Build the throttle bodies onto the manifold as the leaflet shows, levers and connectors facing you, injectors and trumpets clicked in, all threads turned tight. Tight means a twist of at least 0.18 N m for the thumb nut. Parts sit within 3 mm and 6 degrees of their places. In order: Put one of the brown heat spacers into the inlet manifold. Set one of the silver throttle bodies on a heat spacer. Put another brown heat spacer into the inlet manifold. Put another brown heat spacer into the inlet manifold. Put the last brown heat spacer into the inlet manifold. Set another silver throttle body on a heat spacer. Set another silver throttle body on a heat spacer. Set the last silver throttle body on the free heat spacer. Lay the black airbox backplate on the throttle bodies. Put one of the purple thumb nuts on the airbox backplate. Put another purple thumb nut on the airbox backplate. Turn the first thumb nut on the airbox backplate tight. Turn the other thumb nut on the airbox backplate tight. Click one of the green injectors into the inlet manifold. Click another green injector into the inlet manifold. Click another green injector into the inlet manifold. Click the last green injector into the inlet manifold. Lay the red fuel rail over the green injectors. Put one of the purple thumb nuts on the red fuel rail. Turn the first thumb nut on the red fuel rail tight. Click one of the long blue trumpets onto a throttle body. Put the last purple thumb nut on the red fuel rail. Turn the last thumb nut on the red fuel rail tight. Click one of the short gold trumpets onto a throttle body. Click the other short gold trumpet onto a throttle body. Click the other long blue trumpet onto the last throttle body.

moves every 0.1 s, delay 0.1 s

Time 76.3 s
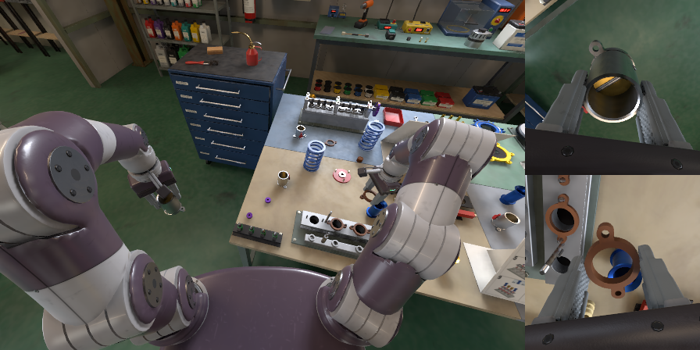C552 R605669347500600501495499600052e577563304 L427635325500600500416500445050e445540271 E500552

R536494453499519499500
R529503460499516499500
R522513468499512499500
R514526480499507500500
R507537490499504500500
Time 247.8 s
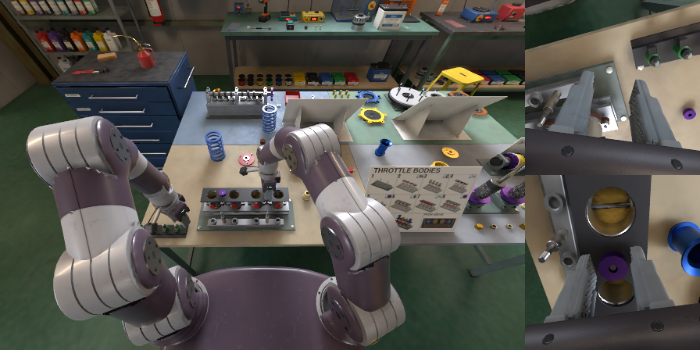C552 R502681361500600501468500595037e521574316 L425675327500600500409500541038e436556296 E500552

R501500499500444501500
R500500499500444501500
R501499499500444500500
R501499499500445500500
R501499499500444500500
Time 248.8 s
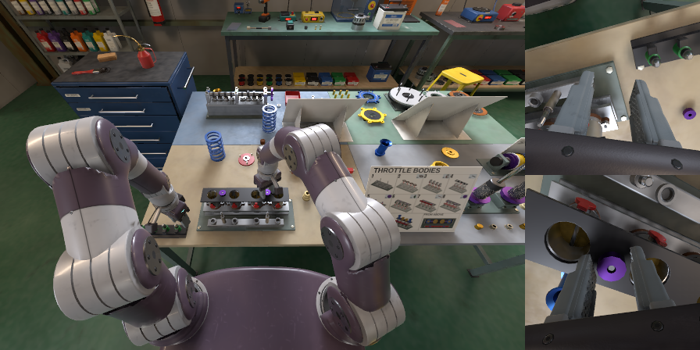C552 R502681361500600500424500435037e521574316 L425675327500600500409500541038e436556296 E500552

R501499499500444500500
R501499499500444500500
R501499499500443500500
R501499500500444500500
R500500500500444500500
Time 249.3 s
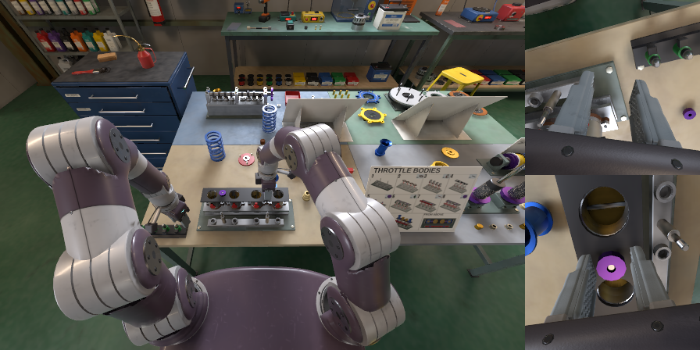C552 R502681361500600500517500401037e521574316 L425675327500600500409500541038e436556296 E500552

R500500499500444501500
R501499499500445501500
R501499499500445500500
R501499499500444500500
R501499499500447500463
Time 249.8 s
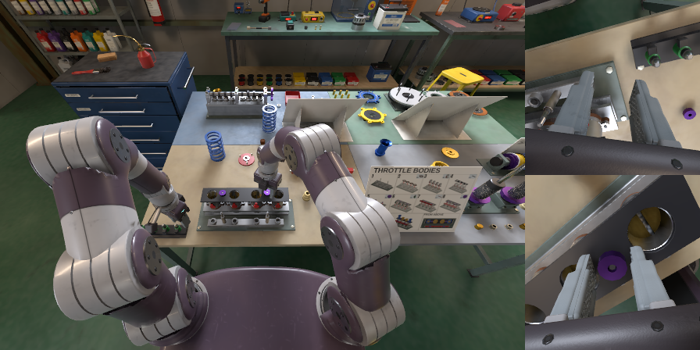C552 R502681362500600500593500463037e521575316 L425675327500600500409500541038e436556296 E500552

R501499499500467501500
R500500499500488501500
R500500499500498500500
hold
hold
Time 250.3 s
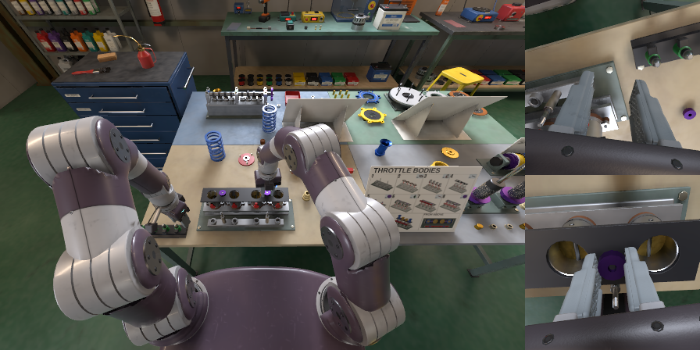C552 R502681362500600500599500513027e520575316 L425675327500600500409500541038e436556296 E500552

R500500499500523500500
R500500499500546500500
R501500499501556500500
R501500499500556500500
R501500499500556500500
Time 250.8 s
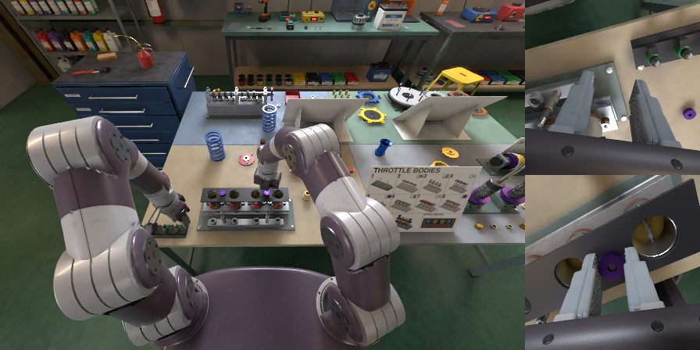C552 R502681362500600500592500461027e521575316 L425675327500600500409500541038e436556296 E500552

R501500499500556500500
R501500499500556499500
R501500499500556499500
R501500499500556500500
R501500499500556500500
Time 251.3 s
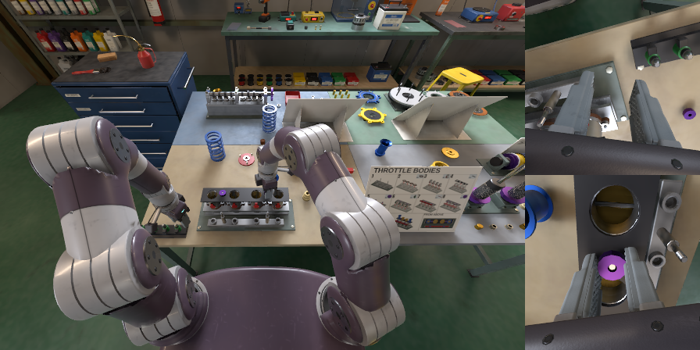C552 R502681362500600500515500401027e521575316 L425675327500600500409500541038e436556296 E500552

R501500498500557500500
R501500498500556500500
R501500498500556500500
R501500498500556500500
R501500498500556500500
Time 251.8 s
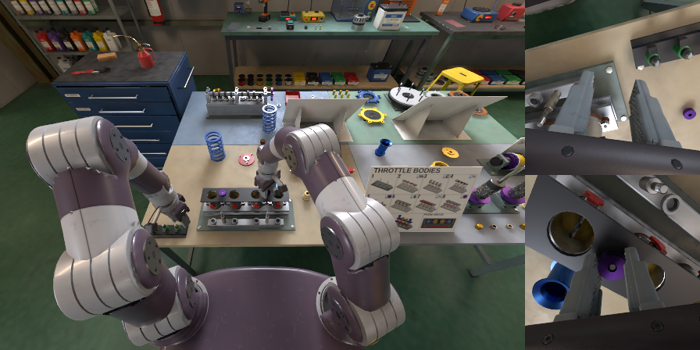C552 R502681362500600500423500437027e521575316 L425675327500600500409500541038e436556296 E500552

R501500498500556499500
R501500498500556499500
R501499498500556500500
R500499498500556500500
R500499498500556500500
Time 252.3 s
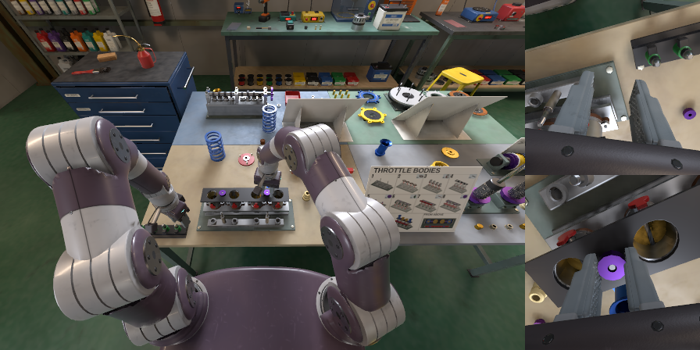C552 R502681362500600500406500533027e521575316 L425675327500600500409500541038e436556296 E500552

R500499498500556500500
R500499498500556500500
R500499498500556500500
R500499498500556500500
R500499498500556500500
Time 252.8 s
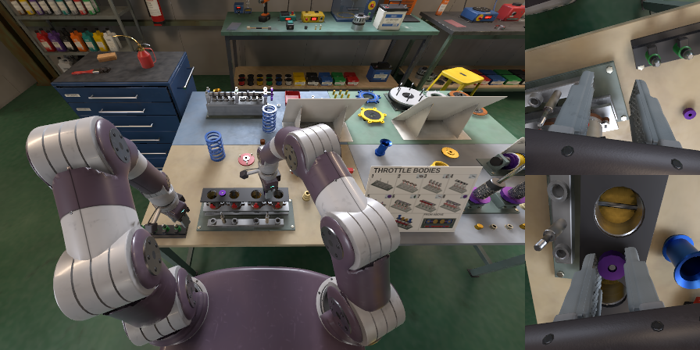C552 R502681362500600500479500598027e521575316 L425675327500600500409500541038e436556296 E500552

R500499498500556500500
R500499499500557500500
R500499499500553500500
R500499499500533500500
R500499499500513500500
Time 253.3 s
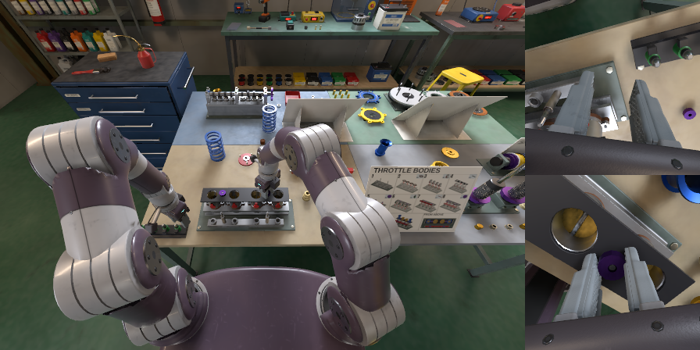C552 R502681362500600501572500569027e521575316 L425675327500600500409500541038e436556296 E500552

hold
hold
R500499499500499500510
hold
hold
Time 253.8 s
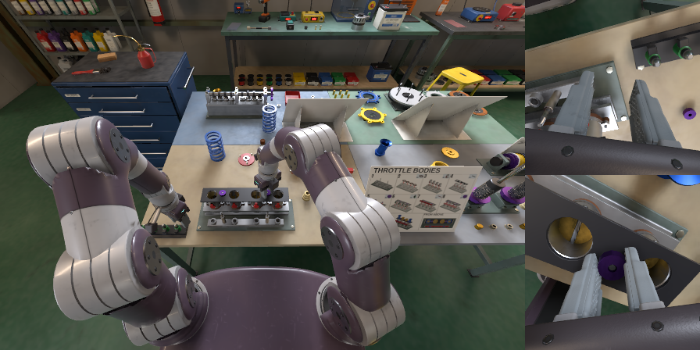C552 R502681361500600501579500561037e520575316 L425675327500600500409500541038e436556296 E500552

hold
R501499499500497500500
R501499499500478500500
R501499499500457500500
R501499499500447500500
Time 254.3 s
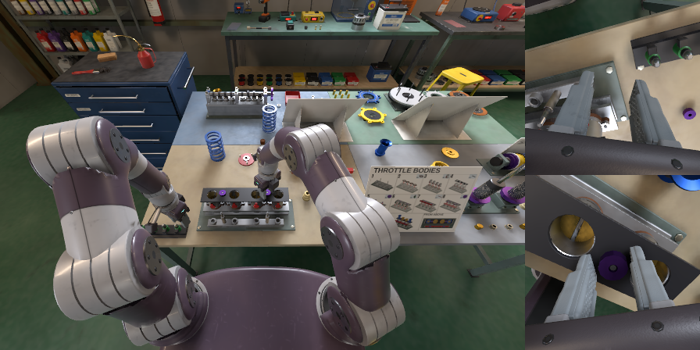C552 R502681361500600500571500571037e521575316 L425675327500600500409500541038e436556296 E500552

R501499499500445500500
R501499499500445500500
R500499499499445500500
R500499499499445501500
R501500499500445501500
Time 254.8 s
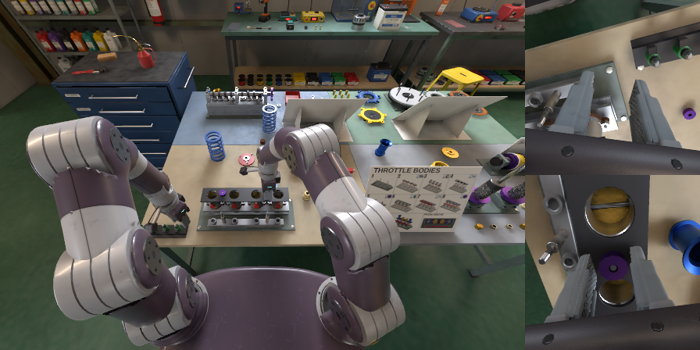C552 R502681361501600500480500598037e520575316 L425675327500600500409500541038e436556296 E500552

R501499499500445501500
R501499499500446500500
R501499499500446500500
R501500499500445500500
R501499499500445500500
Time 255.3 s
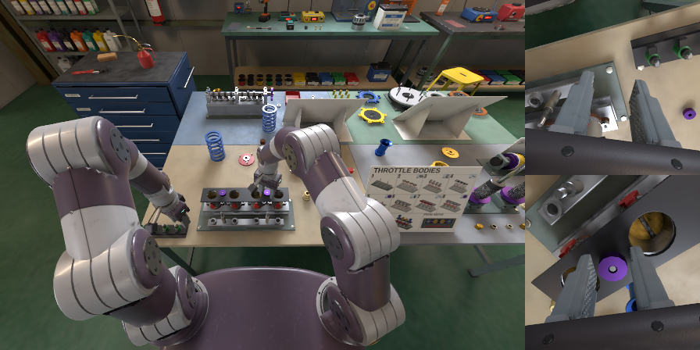C552 R502681361500600500406500535037e521575316 L425675327500600500409500541038e436556296 E500552

R501499499500445500500
R500499499500445500500
R500499499500445500500
R501499499500445500500
R501499499500445500500
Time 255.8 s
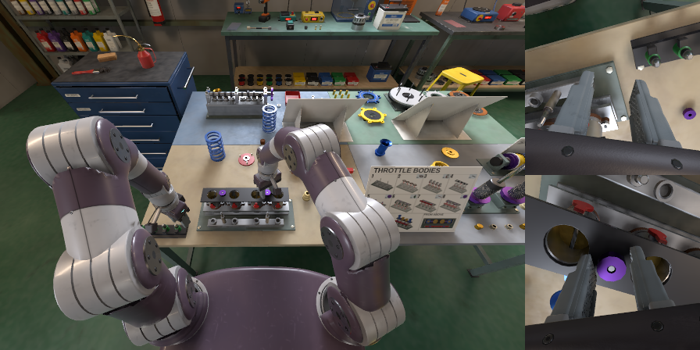C552 R502681361500600500420500440037e520575316 L425675327500600500409500541038e436556296 E500552

R501499499500446500500
R501499499500446500500
R501499499500445501500
R501500500500445501500
R501500500500446500500
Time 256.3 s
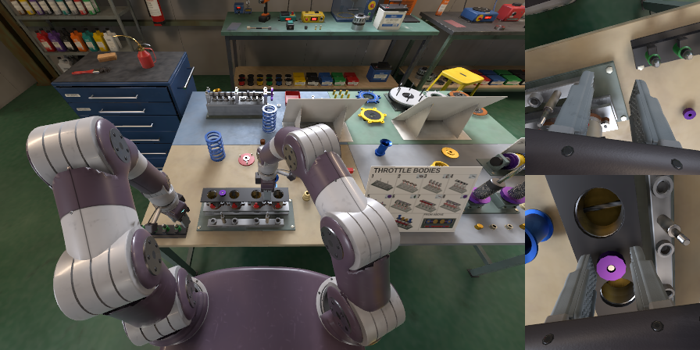C552 R502681361500600500508500400037e521575316 L425675327500600500409500541038e436556296 E500552

R501499499500445500500
R500498499500445500500
R500499499500449500463
R501500499500468500500
R501500499501488501500
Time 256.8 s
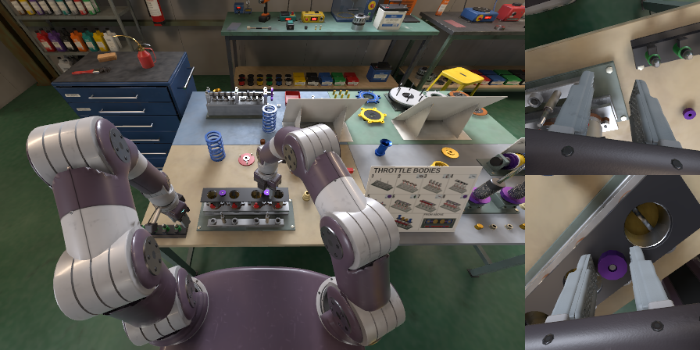C552 R502681361501600500588499452027e520575316 L425675327500600500409500541038e436556296 E500552

hold
R501500499500500500500
hold
hold
R501500499500522500500
R501500499500543500500
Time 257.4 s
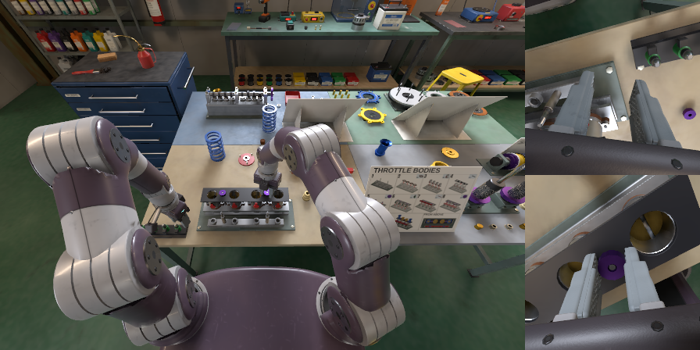C552 R502681362500600500591500459027e521575316 L425675327500600500409500541038e436556296 E500552

R501500499500552500500
R501500499500553500500
R501500499500553500500
R501500499500553500500
R501500499500553500500
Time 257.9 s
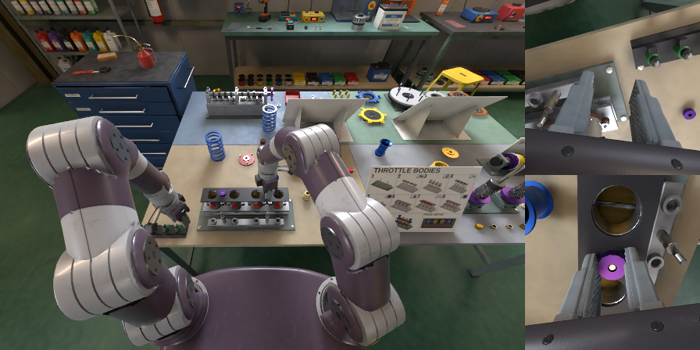C552 R502681362500600500520500402027e521575316 L425675327500600500409500541038e436556296 E500552

R501500499500553500500
R501500498500553500500
R501500498500553500500
R501500498500553499500
R501500498500553499500
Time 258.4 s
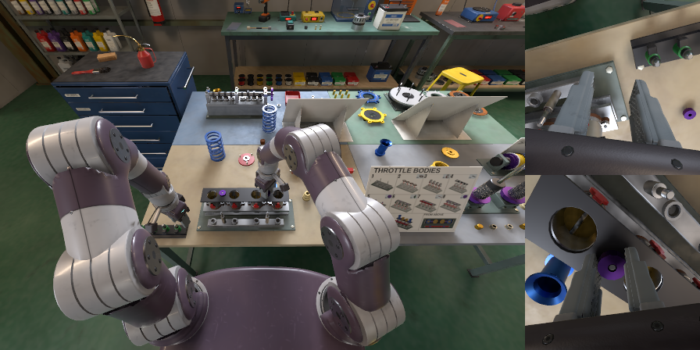C552 R502681362500600500423500436027e521575316 L425675327500600500409500541038e436556296 E500552

R501500498500553500500
R501500498500553500500
R501500498500553500500
R501500498500553500500
R500500498500553500500
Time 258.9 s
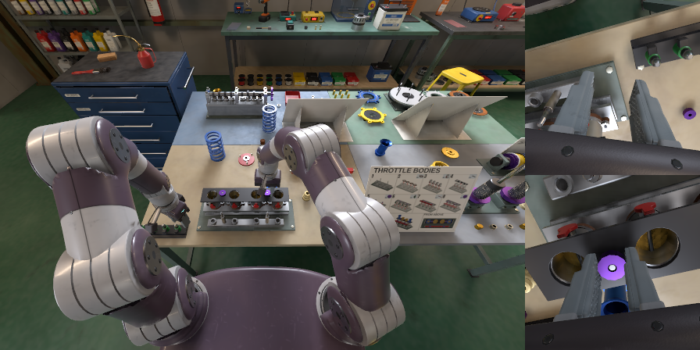C552 R502681362500600500401500517027e521575316 L425675327500600500409500541038e436556296 E500552

R500500499500553500500
R501500499500554500500 L501499500
R501500499500555500500
R501500499500554500500
R501499499500551500500
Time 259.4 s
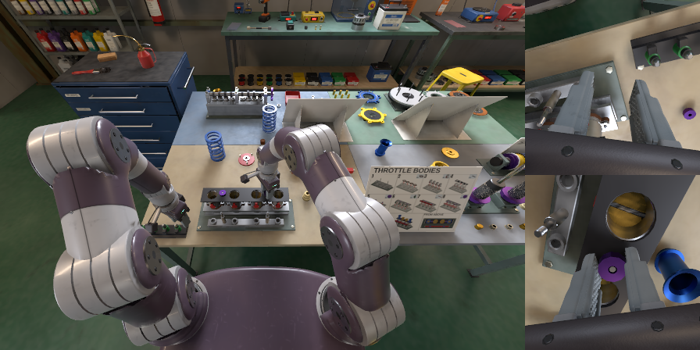C552 R502681361500600500458500591028e521575316 L425675327500600500409500541038e436556296 E500552

R501499499500532500500
hold
hold
R501499498500502500500
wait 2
R501499499500501500511
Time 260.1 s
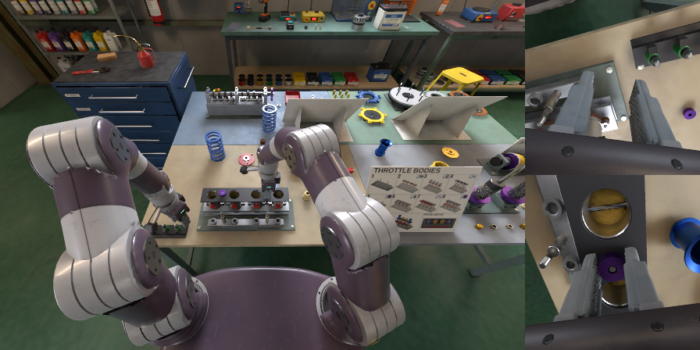C552 R502681361500600500495500600026e521575316 L425675327500600500409500541038e436556296 E500552

hold
hold
R501499499
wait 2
R501484499 L491501499500498500497
R505471497 L479504500500495500500
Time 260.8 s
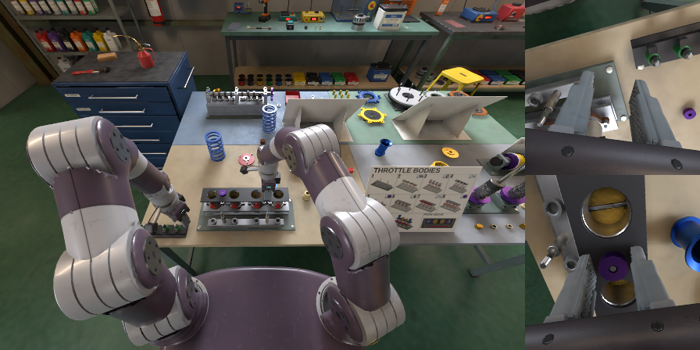C552 R502681361500600500495500600037e521575316 L425675327500600500409500541038e436556296 E500552

R519474489500497500500 L465508502500492500500
R536485480500494500500 L453511503500489500500
R546494475500492500500 L446512503500487501500
R550499473500492499500 L443512503500487501500
R553501471499492499500 L442513504500487501500
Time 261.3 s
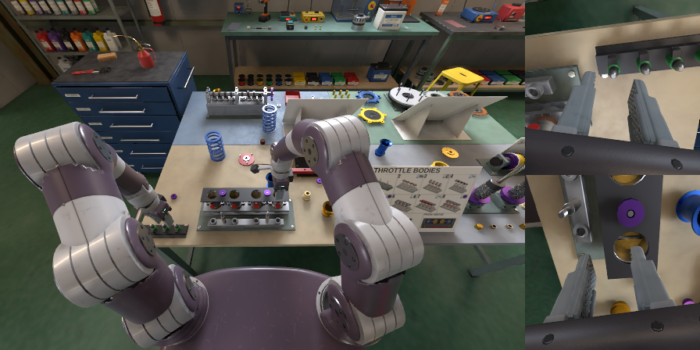C552 R514672355499600501488499599037e529564309 L405680328501600500404501527035e423562299 E500552

R554501471499491499500 L441513503500486501500
R555501471500491500500 L444512503500487502500
R555502470500491500500 L449511503500488502500
R555502470499491499500 L463508502500491502500
R555502471499491499500 L477504501501495502500
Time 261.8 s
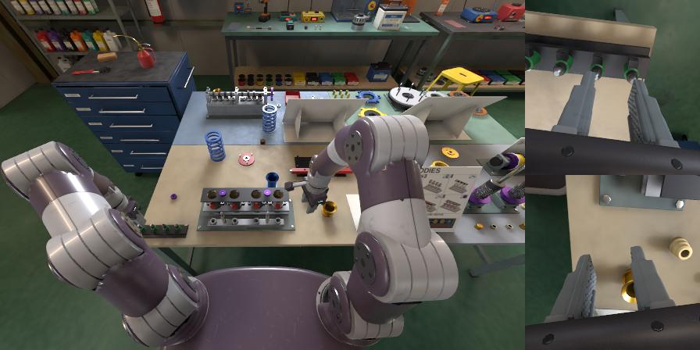C552 R542673341499600501473499596037e544558302 L376687331501600499400501504035e406574301 E500552

R553502471499492499500 L489501500501498501500
R548502474500493499500 L497499499500499501500
R535501480500494499500
R522501488499496498500
R511500494499498498500
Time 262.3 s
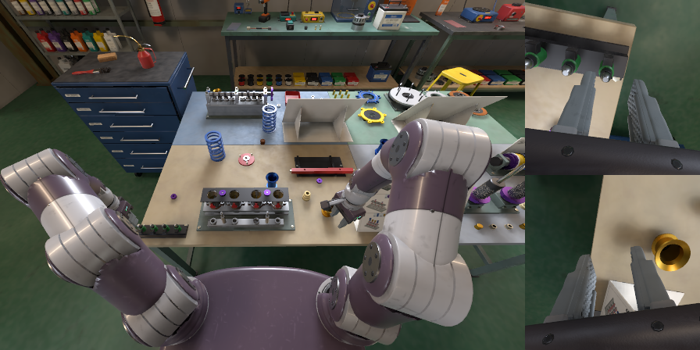C552 R568674327499600501460499591037e558556295 L369688331500600500400500499035e402577301 E500552

hold
hold
hold
L502505503
L504512506501499500500
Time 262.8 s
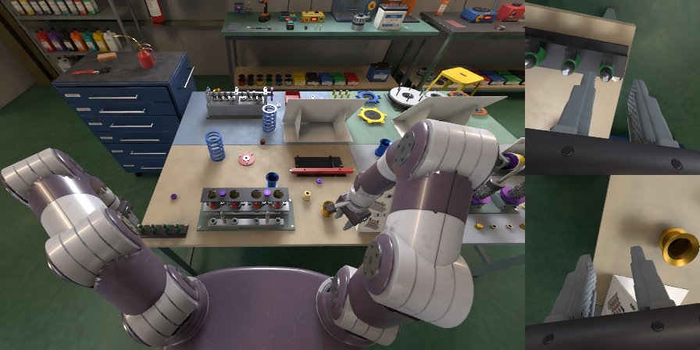C552 R569674327500600500459500591037e558556295 L369688331500600500400500499035e402577301 E500552

R501500499 L504519508
L504522507
L503521504
L502519500
L501518499
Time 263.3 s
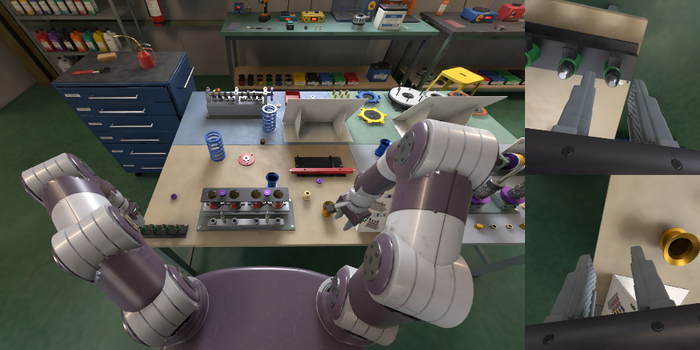C552 R570674326500600500459500591037e558556295 L371699335500600500400500498035e400587306 E500552

L500517499
L500517499500499500500
L501516499
L501510500
hold
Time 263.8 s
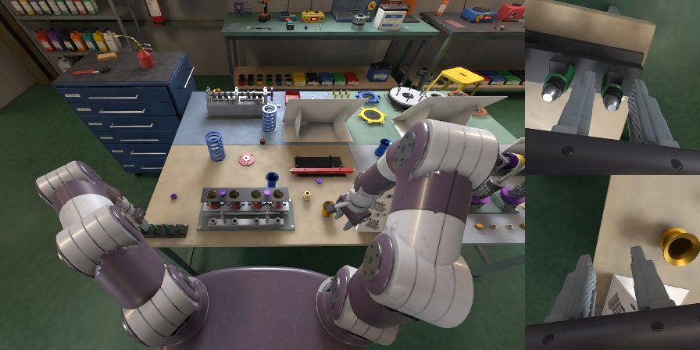C552 R570674326500600500459500591037e558556295 L371708335500600500400500497035e398593307 E500552

hold
hold
hold
L501499499500500500465
hold
hold
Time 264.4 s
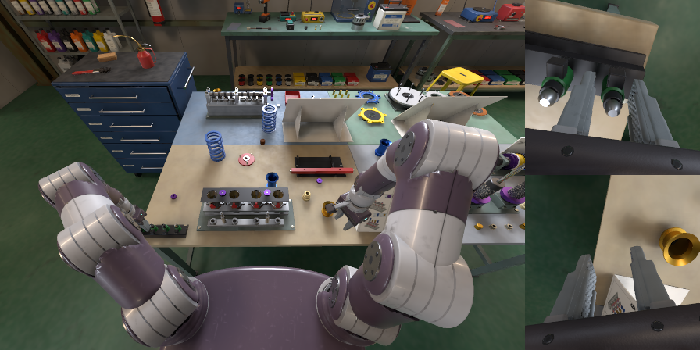C552 R570674326500600500459500591037e558556295 L371709335500600500400500497031e398594307 E500552

L500499499
hold
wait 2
L501489499
L501476499
L500459499
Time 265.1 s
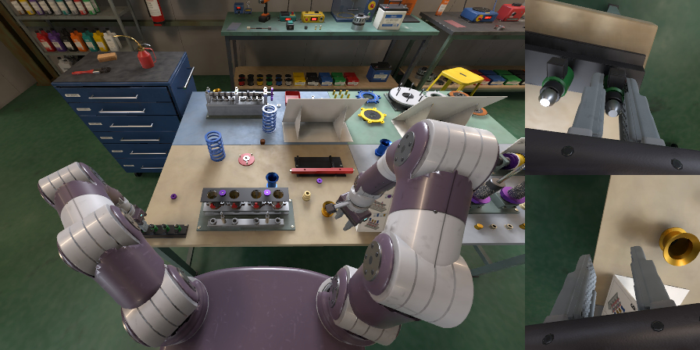C552 R570674326501600500459500591037e558556295 L371708335500600500400500497020e399593307 E500552

L501447499
L502441499500500500500
L504441500
L512449501
L523459502
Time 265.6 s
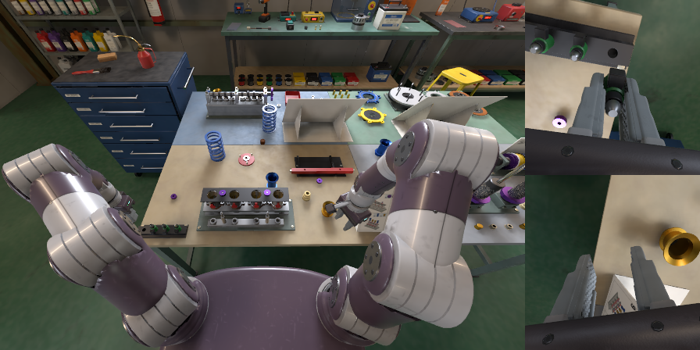C552 R569674326501600500459500591037e558556295 L371682335499600501400499497020e405573301 E500552

L539473503
L552486504
L560494505
L563497505
L563498505500501499500
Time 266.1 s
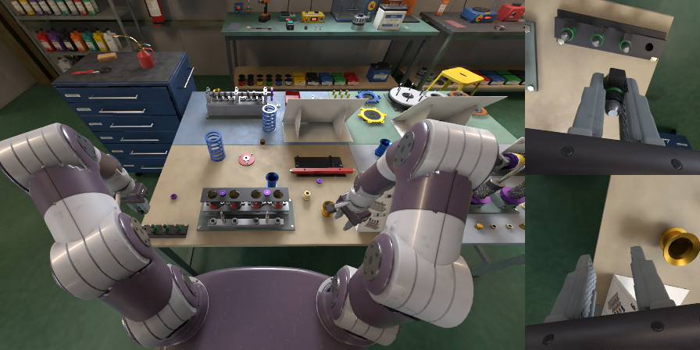C552 R569674326501600500459500591037e558556295 L392670337499600500400499497020e420561299 E500552

L563499505
L563499505
L564499506
L565499506
L565500505
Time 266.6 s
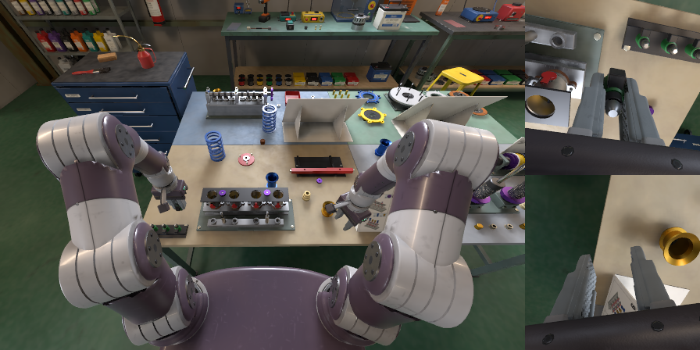C552 R569674326501600500459500591037e558556295 L425669340499600500400499498020e437556300 E500552

L565500505
L564500505
L559504505
L551510504
L536522503
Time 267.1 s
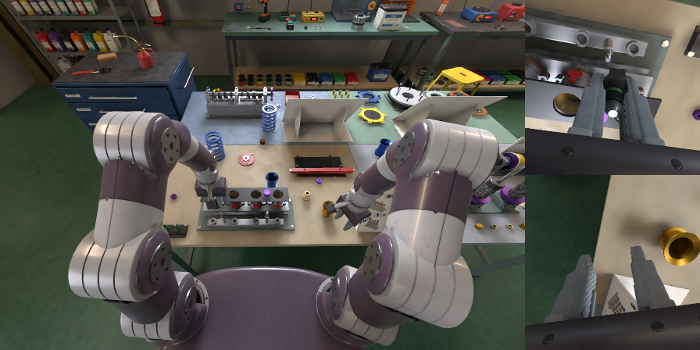C552 R569674326500600500459500591037e558556295 L458670343499600500400499498020e454557302 E500552

L521533501
L509541500
L503542500
L500533499
L500521499
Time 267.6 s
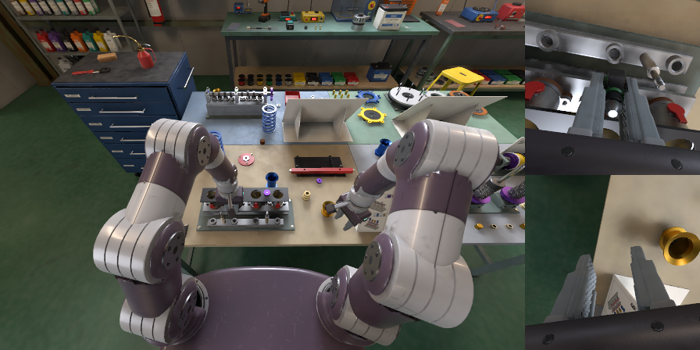C552 R569674326500600500459500591037e558556295 L468688344500600499400500498020e461569312 E500552

L500510499
hold
L500500499500501500500
hold
hold
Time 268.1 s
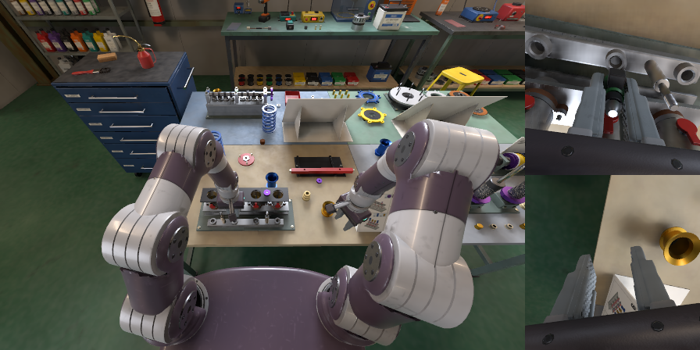C552 R569674326500600500459500591037e558556295 L468694344500600500400500498020e462573315 E500552

hold
hold
L499499499
L498499498
hold
L499499499
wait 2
L499505496
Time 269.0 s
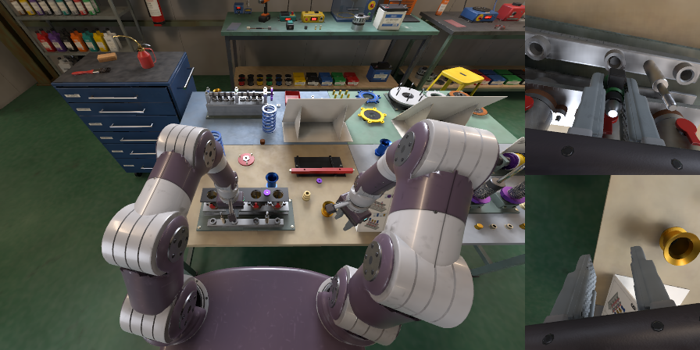C552 R569674326500600500459500591037e558556295 L468694344500600500400500499020e462573315 E500552

L499511493500500499500
L499512494
L500510497
L500509498
L500508499
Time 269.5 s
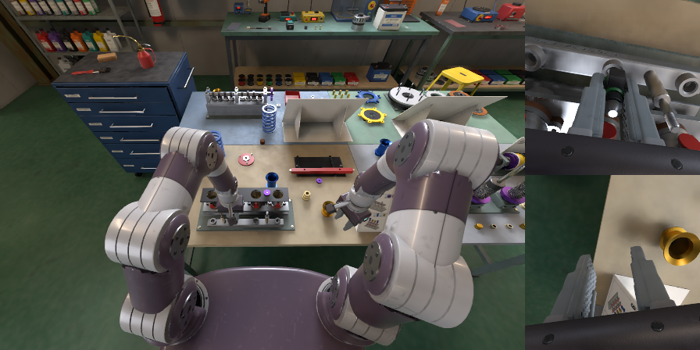C552 R569674326500600500459500591037e558556295 L468698342501600500400501499020e462576317 E500552

L499508499
L500509499
L500508499
L500509500
hold
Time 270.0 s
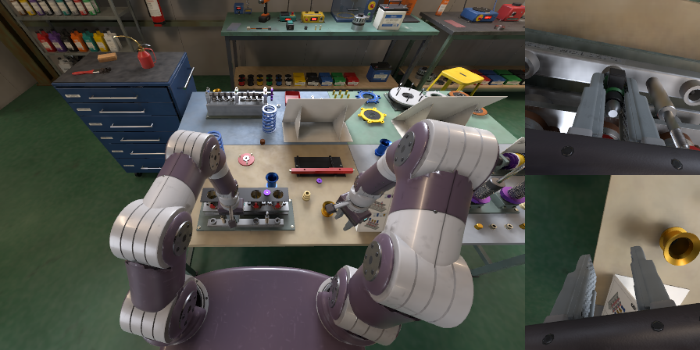C552 R569674327500600500459500591037e558556296 L468702342500600500400500499020e462580319 E500552

hold
hold
hold
L500503500
L500498500
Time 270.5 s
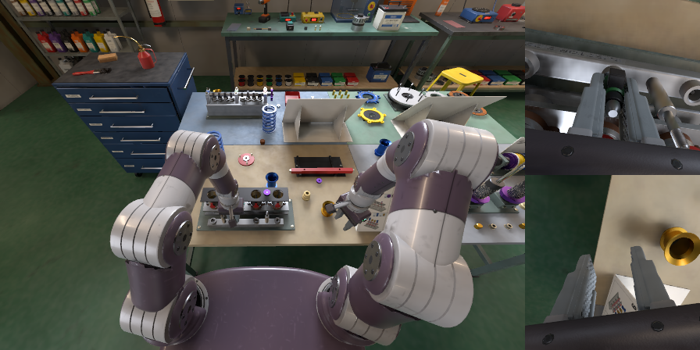C552 R569674327500600500459500591037e558556296 L468702343500600500400500499020e462580319 E500552

L501496500
hold
hold
hold
L501496500500499500515
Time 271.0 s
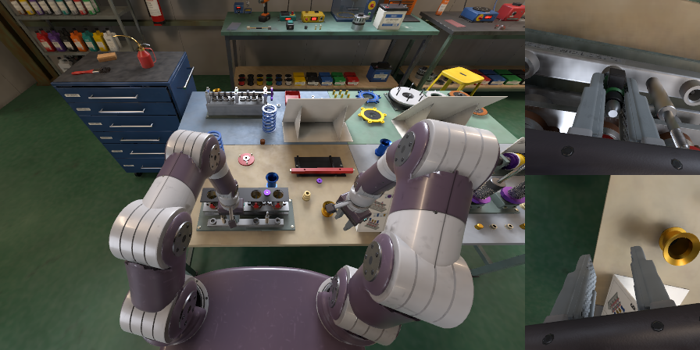C552 R569674326500600500459500591037e558556295 L468702342500600500400500499020e462579318 E500552

hold
hold
hold
L499500500
hold
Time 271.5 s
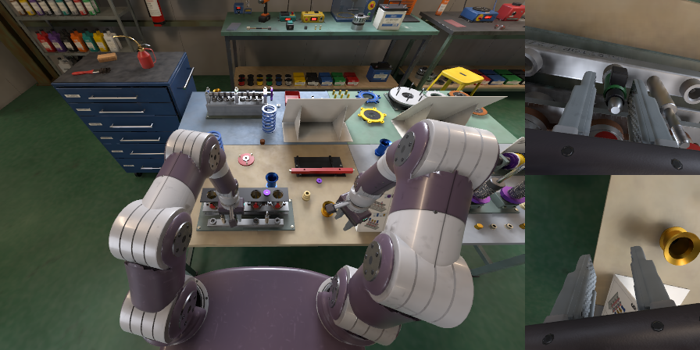C552 R569674326500600500459500591037e558556295 L468701342500600500400500498035e462579318 E500552

hold
hold
L500488499
L499475499
L499460499
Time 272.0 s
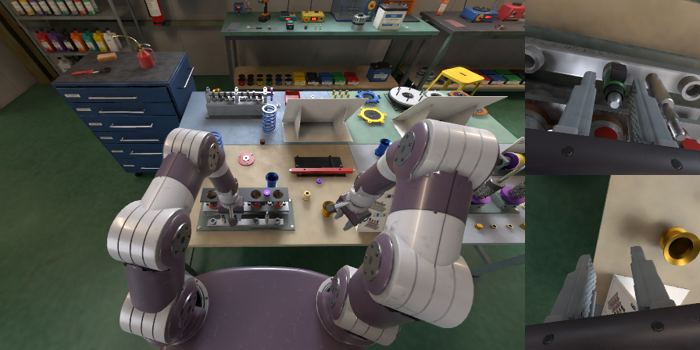C552 R569674326500600500459500591037e558556295 L468698342500600500400500498035e462577317 E500552

L497450498
L487452497
L474462496500501500500
L458477495
L446489493
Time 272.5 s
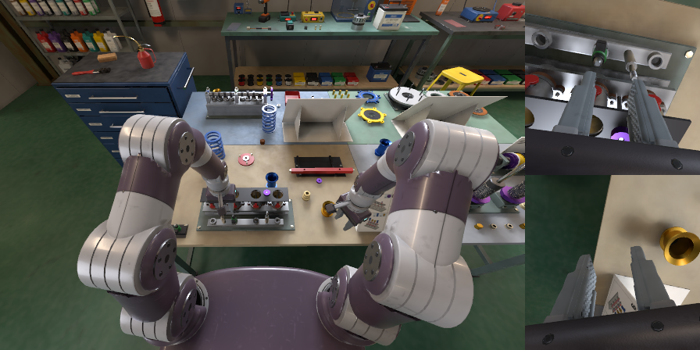C552 R569674326500600500459500591037e557556295 L461677341501600501400501499035e456561306 E500552

L439496491
L437499491
L437500491499501501500
L438499491
L436499490
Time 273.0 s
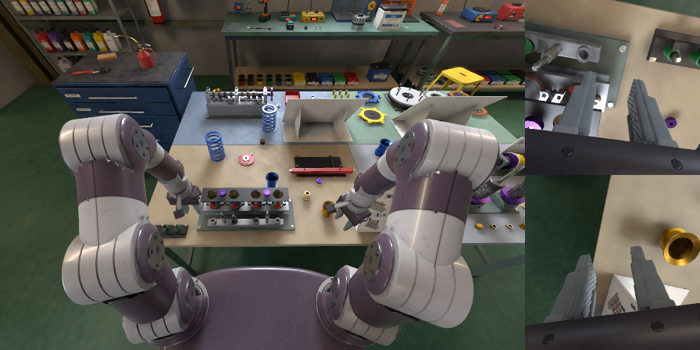C552 R569674326500600500459500591037e558556295 L430675337502600500400502500035e440559302 E500552

L436500490500500502500
L436500491500501502500
L436500491
L437501491
L443506491
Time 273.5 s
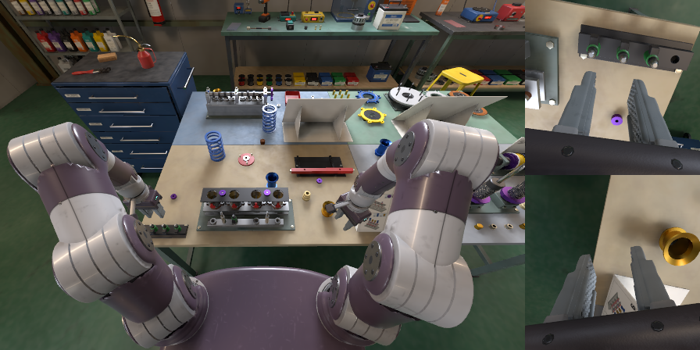C552 R569674326500600500459500591037e558556295 L396675333502600500400502501035e422562299 E500552

L459518493
L477529495
L490528498
L497522499
L500512499
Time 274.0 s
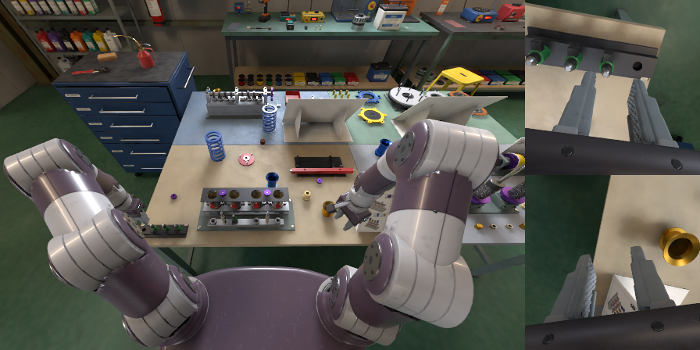C552 R570674326500600500459500591037e558556295 L382686331501600500400501501035e409572301 E500552

hold
hold
L501499499
L501500499
L502505502
